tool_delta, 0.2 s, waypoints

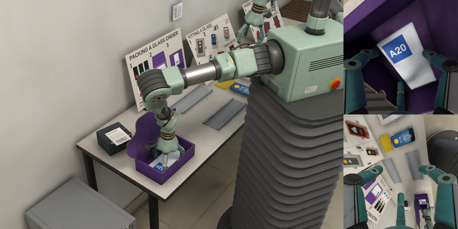R 365 784 1667, -17 98 9, 3 9 -100, 87, tips 0 -52 147, 45 26 146, -44 26 146. L -23 1109 1153, -3 100 2, -79 -4 61, 106, tips 0 60 146, 53 -30 146, -53 -31 146. Base. Camera 1134, 0 60 80, 100 0 0

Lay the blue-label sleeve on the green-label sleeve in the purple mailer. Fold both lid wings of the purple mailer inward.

R500500500500500500501t500500500i500500500m500500500 L500501497500500500499t500500500i500500500m501501500 B500500500
